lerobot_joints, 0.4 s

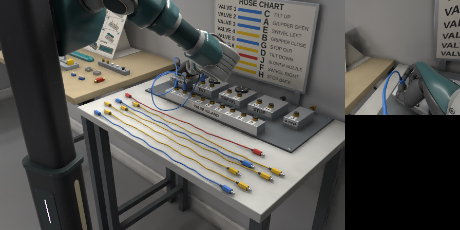R joints 40 33 -66 72 53 -8 61, 647 -32 58, 17 77 -61, 99 -15 8, 2, tips 21 35 106, 19 59 108, 6 45 63, -10 43 56, -21 42 50. Torso joints 839. Base. Camera -656 -643 600, 79 39 -46, 43 -90 -2
{"j1.pos": 40.3, "j2.pos": 33.1, "j3.pos": -66.1, "j4.pos": 71.7, "j5.pos": 53.5, "j6.pos": -7.7, "j7.pos": 60.7, "grip.pos": 2, "thumb_x.pos": 20.9, "thumb_y.pos": 35.4, "thumb_z.pos": 106.3, "index_x.pos": 18.7, "index_y.pos": 58.7, "index_z.pos": 107.6, "middle_x.pos": 6.3, "middle_y.pos": 45.3, "middle_z.pos": 62.9, "ring_x.pos": -9.7, "ring_y.pos": 43.2, "ring_z.pos": 55.9, "little_x.pos": -21.1, "little_y.pos": 42.3, "little_z.pos": 49.5, "t1.pos": 838.8, "forward.pos": 0.0, "left.pos": 0.0, "turn_left.pos": 0.0}

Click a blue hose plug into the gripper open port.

{"j1.pos": 39.7, "j2.pos": 32.4, "j3.pos": -66.9, "j4.pos": 70.2, "j5.pos": 54.0, "j6.pos": -6.6, "j7.pos": 60.7, "grip.pos": 0, "thumb_x.pos": 19.8, "thumb_y.pos": 53.4, "thumb_z.pos": 95.3, "index_x.pos": 21.7, "index_y.pos": 41.1, "index_z.pos": 96.3, "middle_x.pos": 6.3, "middle_y.pos": 45.3, "middle_z.pos": 63.0, "ring_x.pos": -9.9, "ring_y.pos": 43.2, "ring_z.pos": 56.1, "little_x.pos": -21.4, "little_y.pos": 41.7, "little_z.pos": 50.6, "t1.pos": 838.1, "forward.pos": 0.0, "left.pos": 0.0, "turn_left.pos": 0.0}
